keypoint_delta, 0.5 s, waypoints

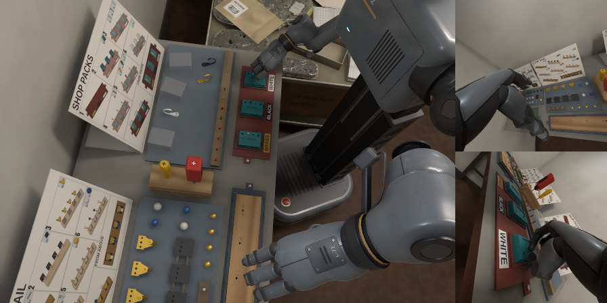R 166 1076 716, -46 89 -1, -58 -31 -75, 0, tips 16 37 107, 25 54 109, 6 44 67, -13 42 59. L 120 540 43, 0 100 0, 94 0 34, 96, tips 17 13 122, 29 -106 123, 6 -107 125, -18 -107 121. Base. Camera 1097, 5 93 36, 100 -6 0

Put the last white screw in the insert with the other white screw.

R500500500506504508495498493t501489501i501507500m500500506r500498507 B500500500
